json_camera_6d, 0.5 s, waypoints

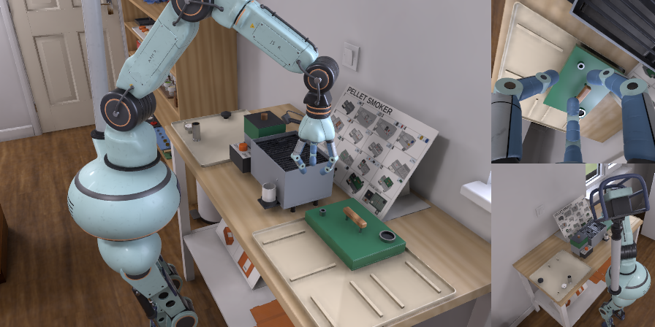R 179 8 1161, 0 87 50, 91 -21 36, 41, tips 0 -29 146, 24 14 147, -24 14 147. Base. Camera 786, -1 -87 -50
{"arm": {"position": [0.179, 0.008, 1.161], "rotation": [-0.413, -0.455, 0.789, 0.911, -0.205, 0.359], "gripper": 0.041, "thumb": [0.000, -0.029, 0.146], "index": [0.024, 0.014, 0.147], "middle": [-0.024, 0.014, 0.147]}, "base": [0.000, 0.000, 0.000]}

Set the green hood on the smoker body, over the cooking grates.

{"arm": {"position": [0.296, 0.055, 1.126], "rotation": [-0.401, -0.453, 0.796, 0.916, -0.211, 0.341], "gripper": 0.041, "thumb": [0.000, -0.029, 0.146], "index": [0.025, 0.014, 0.147], "middle": [-0.025, 0.014, 0.147]}, "base": [0.000, 0.000, 0.000]}
